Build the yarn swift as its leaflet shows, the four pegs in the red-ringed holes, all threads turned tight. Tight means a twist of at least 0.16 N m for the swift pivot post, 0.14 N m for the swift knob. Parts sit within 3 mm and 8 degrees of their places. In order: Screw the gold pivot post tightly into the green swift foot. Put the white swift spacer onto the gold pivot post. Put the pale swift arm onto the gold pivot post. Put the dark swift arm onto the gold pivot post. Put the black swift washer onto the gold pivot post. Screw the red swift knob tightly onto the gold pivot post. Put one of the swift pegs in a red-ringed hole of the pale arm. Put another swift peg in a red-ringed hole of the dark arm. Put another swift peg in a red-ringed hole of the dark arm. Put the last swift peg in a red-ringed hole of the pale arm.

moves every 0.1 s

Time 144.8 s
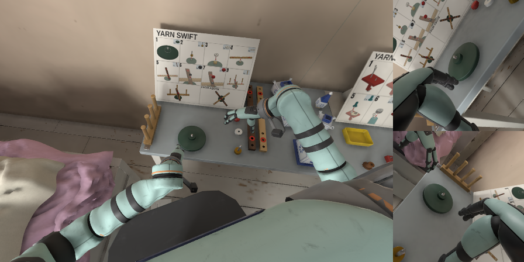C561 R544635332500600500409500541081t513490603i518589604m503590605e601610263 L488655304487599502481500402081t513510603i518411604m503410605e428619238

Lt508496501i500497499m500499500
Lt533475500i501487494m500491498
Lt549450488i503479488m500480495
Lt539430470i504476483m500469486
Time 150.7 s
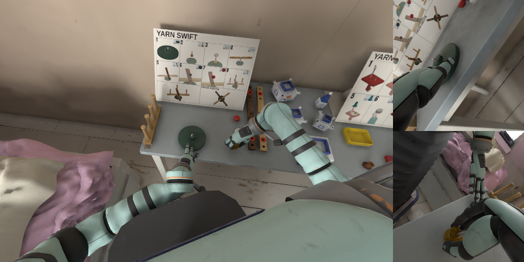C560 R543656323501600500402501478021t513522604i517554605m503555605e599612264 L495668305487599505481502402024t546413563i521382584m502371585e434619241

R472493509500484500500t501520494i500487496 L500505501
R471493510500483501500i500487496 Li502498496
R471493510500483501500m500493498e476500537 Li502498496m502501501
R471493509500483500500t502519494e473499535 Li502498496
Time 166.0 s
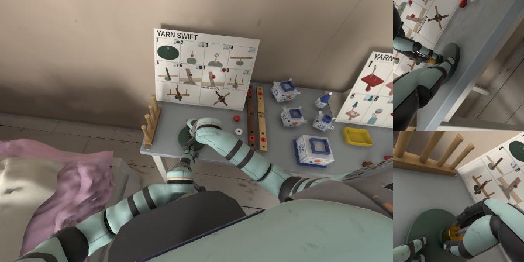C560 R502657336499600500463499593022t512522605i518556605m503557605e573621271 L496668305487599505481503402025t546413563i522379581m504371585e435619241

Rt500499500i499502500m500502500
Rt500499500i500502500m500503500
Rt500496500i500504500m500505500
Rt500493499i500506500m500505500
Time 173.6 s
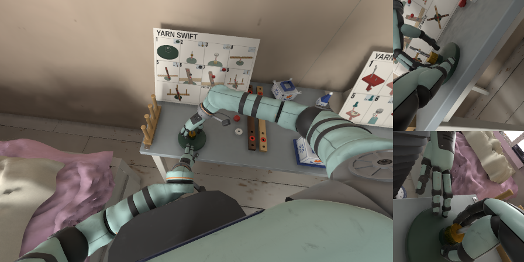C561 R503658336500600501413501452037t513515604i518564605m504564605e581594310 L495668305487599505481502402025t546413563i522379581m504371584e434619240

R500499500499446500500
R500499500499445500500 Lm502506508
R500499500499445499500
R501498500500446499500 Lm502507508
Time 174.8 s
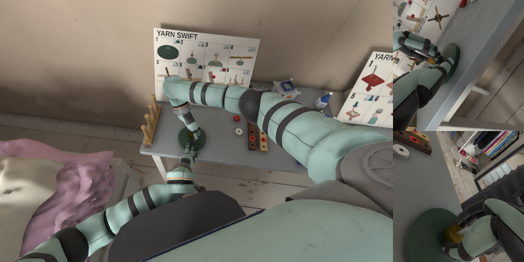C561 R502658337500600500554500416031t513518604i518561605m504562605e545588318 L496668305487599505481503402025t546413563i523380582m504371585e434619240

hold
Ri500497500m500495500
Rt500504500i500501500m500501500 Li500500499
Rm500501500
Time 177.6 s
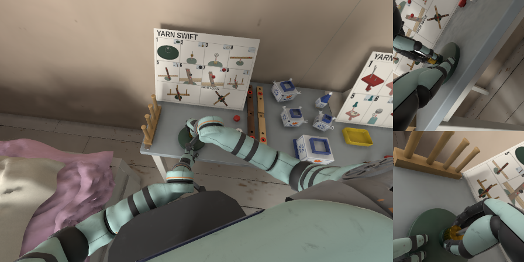C560 R502658336499600499459500591021t513523604i518556605m503557605e580616280 L495668305487599505481502402025t546413563i523379581m504370584e434619241

Rt501500500i500501500m500499500 Lm502507508
Rt500499500m500501500 Lm502507508
Rt500499500i500502500m500502500
Rt500499500i500502500m500503500 Lm502507508
Rt500499500i500503500m500503500
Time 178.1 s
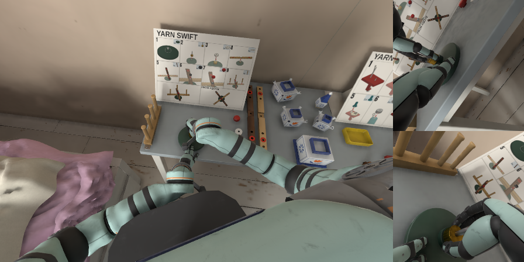C561 R502658336500600500463500593026t513520605i518558605m503559605e577618277 L495668305487599505481503402025t546413563i522380582m504371585e434619241

Rt500494500i500506501m500505500
Rt500493500i500504501 Lm502508508
Rt500495500
Rt500498500i500501500 Li500499500
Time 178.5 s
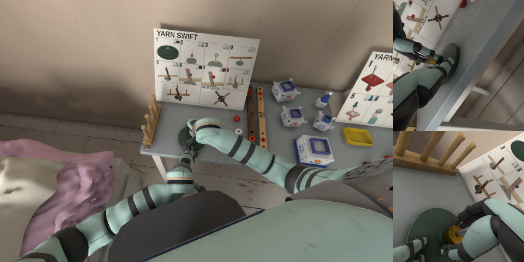C561 R502658336500600500463500593037t513514605i518563606m503563605e577618277 L495668305487599506481503402025t546413563i522380582m504371586e434619241

R502500499500492500500 Lm502507507
R502500499500480500500
R501500500500466500500t500501500 Lm502507507
R502500499499453500500
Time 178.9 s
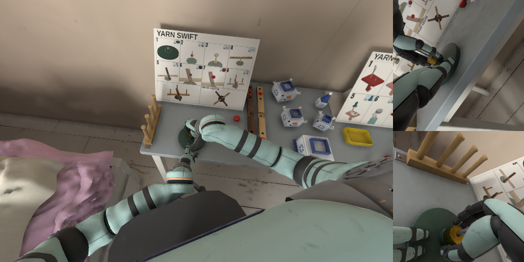C561 R502658336501600501437500578037t513514605i518564605m503564605e584612285 L495668305487599506481503402025t546413563i522380582m504371586e434619241

R503499499499447500500
R503499501499446501500e505456551 Li500499498
R504499502498447501500 Li500499498
R503498502498447500500
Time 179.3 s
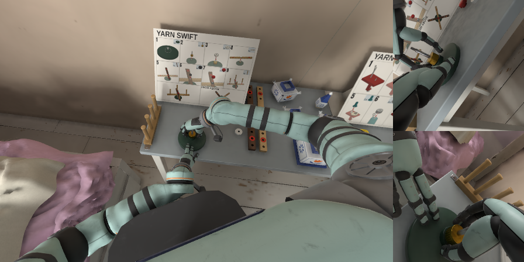C561 R502659335501600501400501507037t513515605i518564605m503564605e590594305 L495668305487599506481503402024t546413563i522380582m503371586e434619240

R501497502499446501500
R500498501498446501500 Li501499497m503507507
R501498500498446500500 Li501499497
R501498500499445500500 Li501499497
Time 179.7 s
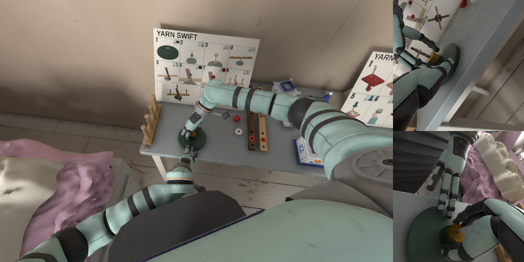C561 R503658336501600501427501432037t513515605i518564605m503564605e575590314 L495668305487599506481503402024t546413563i522380582m504371586e434619240

R500499500499445500500 Li501499496
R500499499499446499500
R500498499500446499500 Li500500497
R500498499500446500500t500502500i500498500m501499500 Li499500501
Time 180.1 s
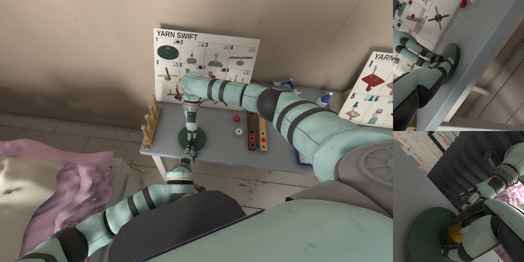C561 R502658337500600500501500400037t513515605i518564605m503564605e554588319 L495668305487599506481503402025t546413563i523380579m504371585e434619240

R501498499500454499500t500504500i500497500 Lm502507507
R501499499500465499500t500501500i500499500 Li500501503
R501499499500479499500t500501500i500499500m500499500 Li500500501
R501499499501492499500
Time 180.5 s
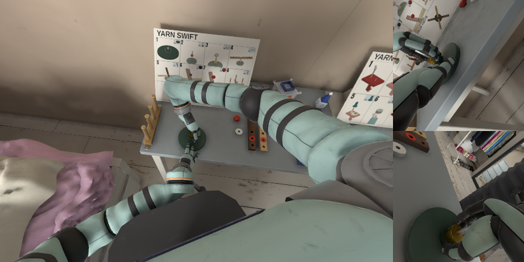C561 R502658337500600500552500415033t513517605i518562605m504563605e545586319 L496668305487599505481503402025t546413563i522379581m504371585e435619240

hold
R502499498500500500500t500501500i500498500m500499500
Rt500505500i500495500m500495500
Ri500495500
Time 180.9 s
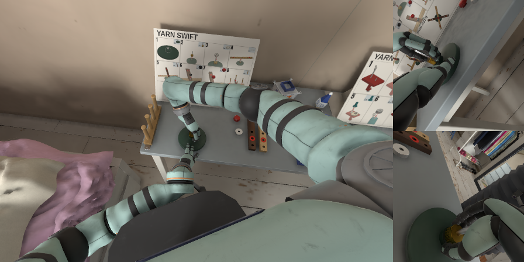C561 R502658337501600500554500416031t513518605i518560605m504562605e544587318 L496668305487599505481503402025t546413563i522379581m504371585e434619240

Rt500505500m500495500
Rt500505500i499500500m499500500 Lm502508508
Rt500502500
Rt500506498i500494498m500497499
Rt501513496i500488497m501494498
Rt501519493i499484495m501491497
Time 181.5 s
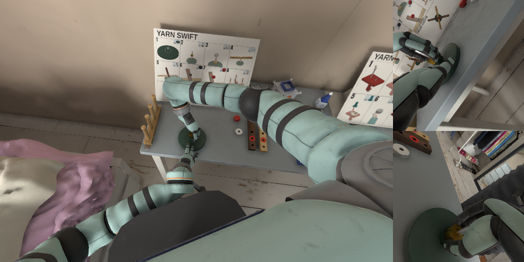C561 R502658337501600500554500416022t513524604i518558605m503558605e544587318 L496668305487599505481503402025t546413563i522379581m504371585e434619240

R502498499500508500500t501518494i499486496
R501498499500520500500t500512496i499490497m500495498
R501499499500534501500
R502499499501546501500t501513496i499489497m500494498
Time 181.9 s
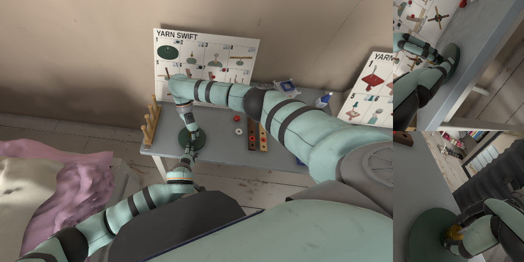C561 R502658337501600500526500404021t513524604i518557605m503558605e549587319 L495668305487599505481503402025t546413563i522379581m504371585e434619240

R501499498501553500500t501515495i499487496m500493498
R501499499500554501500t501518494i499486496
R501499499500554501500m501493498e541506493
R501499499500554501500
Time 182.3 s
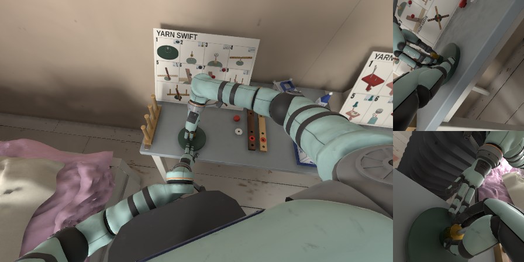C561 R502658336501600501457501410021t514524604i518557605m503557605e568590316 L495668305487599505481503402025t546413563i522379581m503371585e434619240

R501499499500554501500
R501499500500554501500 Lm502508508
R501500500501554501500
R501500500501554501500
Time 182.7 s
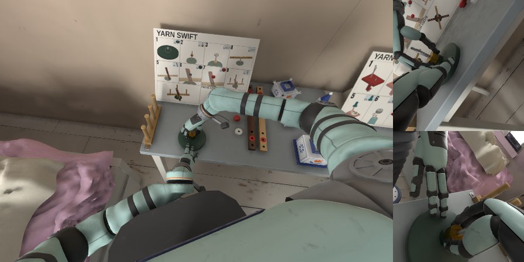C561 R502658336502600500402502482020t514524604i519556605m504557605e586591309 L495668305487599505481503402025t546413563i522379581m503371585e434619241

R500500500501554501500e513518477
R500500500501553501500
R500499500501554501500
R500499501501554501500 Lm503508509
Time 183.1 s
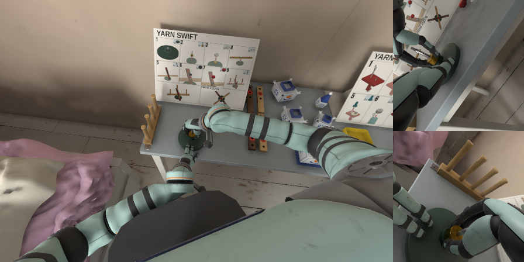C561 R502658335501600499414501551020t514524604i518556605m504557605e590604295 L495668305487599505481503402025t546413563i522379581m503371585e434619241

R501499501501547500500
R502499501502535499500t500518494i499490497m500495498
R502499501501520499500t500508498i499495499m500498499 Lm502507507
Rt500499500i500501500m500501500 Lm502507508
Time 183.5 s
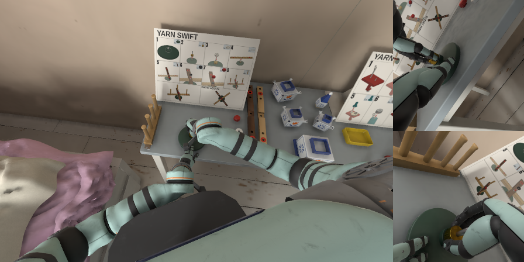C561 R502658336500600499462500592021t514523604i518556605m504557605e580616281 L496668305487599505481503402025t546413563i522379581m504371586e435619241

hold
Rt500499500i500501500m500502500
Rt499499500i500502500m500503500 Lm502508508
Rt499497500i500503500m500504500
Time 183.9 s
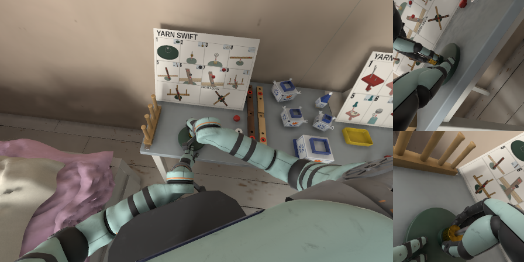C561 R502658336500600500463500593026t514520605i519558605m504559605e579616281 L495668305487599506481503402025t546413563i522379581m504371586e434619241

Rt499494500i500506500m500505500
Lm502507507
Rt499497500i499503500
R501500499500498500500 Lm502507507
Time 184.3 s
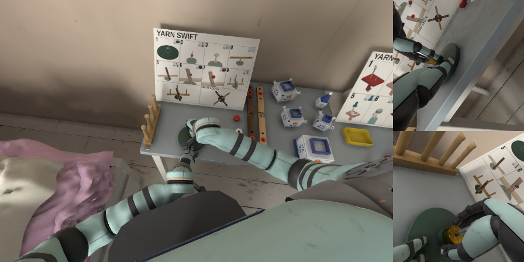C561 R502658336500600500462500593036t513515605i518564605m504564605e579616281 L495668305487599506481503402025t546413563i522379581m504371586e434619241

R501500499500488500500
R501500500500475501500
R502500500500460500500 Lm502508508
R502500499499450500500
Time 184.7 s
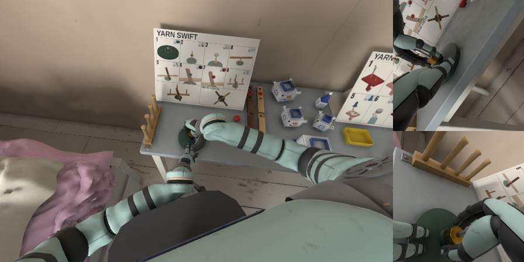C561 R501658336501600501431500572037t513515605i518564605m504564605e587608290 L495668305487599505481503402025t546413563i522379581m504371585e434619241

R503500499499446501500
R504499501499446501500e497454549
R504498503499447500500e483467539
R503497503498447500500e471483528
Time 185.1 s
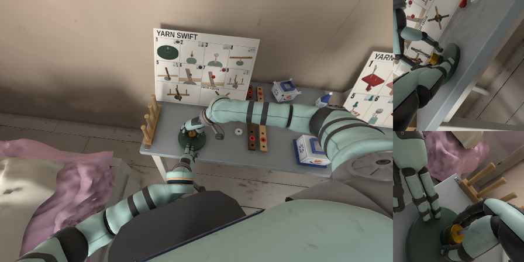C561 R502659336502600501400502499037t513515605i518564605m504564605e589590309 L495668305487599506481503402025t546413563i522379581m503371586e434619240

R501497501498446501500 Lm503508507
R500498500498445501500
R500498500499446501500
R500498500499446500500
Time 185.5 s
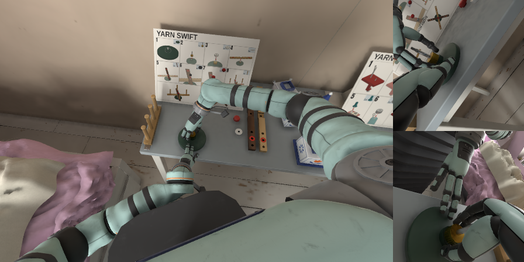C561 R502658336500600501433500426037t513515605i518564605m504564605e573589316 L495668305487599505481503402025t546413563i522379581m504371585e434619240

R501499500499446499500 Li500503503m502507507
R501498500500446499500 Li500503502
R500498499500445500500 Li500502501
R500499499500448499500t500502500i500499500 Li500499499
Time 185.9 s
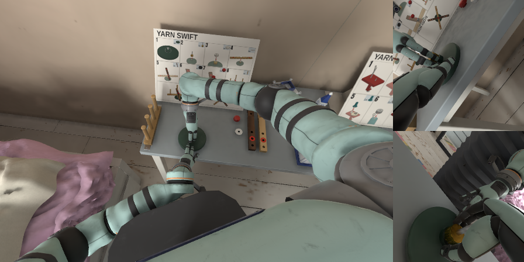C561 R502658336499600500499500400037t513515605i518564605m504564605e552587319 L495668305487599505481503402024t546413563i522380582m504371585e434619240

R501498499500458499500t500507499i500496500m500498500 Li500499499
R501498499500470499500t500502500i500498500 Lm502507508
R501499499501485499500t500507499i500496499m500498500
Rt500498500i500501500
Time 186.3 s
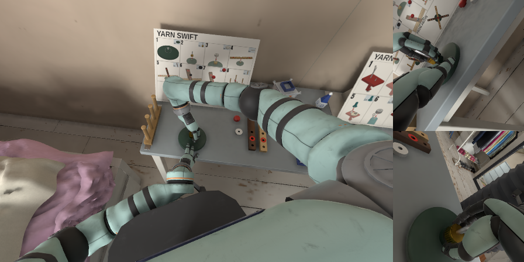C561 R502658337500600500552500415031t513518604i518561605m504562605e544586319 L496668305487599505481503402025t546413563i522379581m504371585e435619240

R502499499500499500500t500498500i500501500 Lm502508509
Rt500501500m500497500
Rt500504500m500495500 Lm502509509
Lm502507507
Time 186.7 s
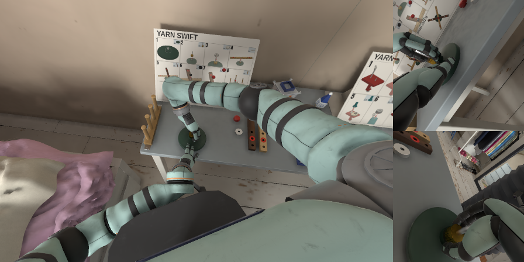C561 R502658337501600500554500416028t513520604i518562605m504560605e544586319 L496668305487599505481503402025t546413563i522379581m504371586e434619240

Rt500504500m500501500 Lm502507507
Rt500503500 Lm502508508
Rt500503500
Rt500501500
Rt500506498i500495499m500497499
R502499498t501513496i500490498m500494498
Rt502518494i500487497m500493498
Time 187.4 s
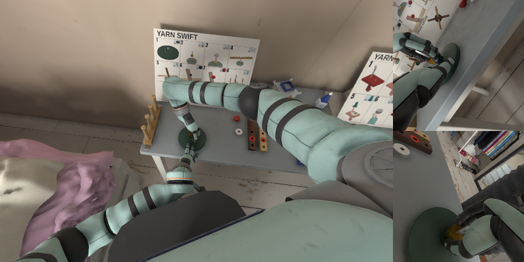C561 R502658337501600500554500416021t513525604i518559605m504559605e544586319 L496668305487599506481503402025t546413563i522379581m504371586e434619240

R502499498500503500500i500489497
R502499498500513501500t502518494m500494499 Lm502509508
R502499498500525501500
R502499498500539500500e514499503
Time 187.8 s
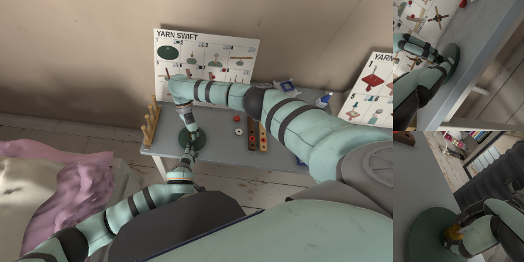C561 R502658337500600500536500407020t513525604i519558605m503558605e547586319 L496668305487599506481503402025t546413563i522379581m504371585e434619240

R502499498500550500500 Lm502509509
R502499498500553501500 Lm502508509
R502499498500554501500
R501499498500554501500
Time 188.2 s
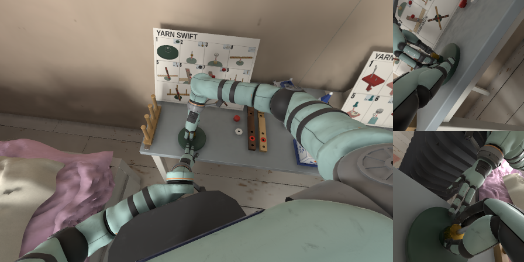C561 R502658336501600501449501414020t513525604i519558604m503557605e565587318 L495668305487599506481503402025t546413563i522379581m503371586e434619240

R501499498500554501500
R501499498500554501500 Lm503508508
R500500499500554501500e532499488
R500500499501553501500
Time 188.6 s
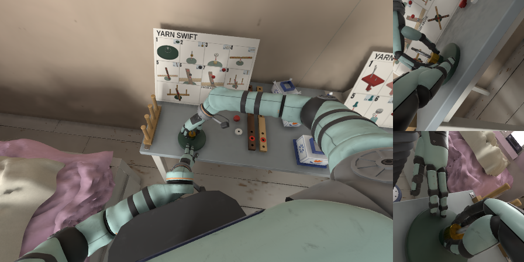C561 R502658336502600500405502470020t514525604i519558604m503557605e584588312 L495668305487599506481503402025t546413563i522379581m504371586e434619240

R500500498501551501500e518506487
R499500498500551501500
R498500498500552501500
R498500499501554501500
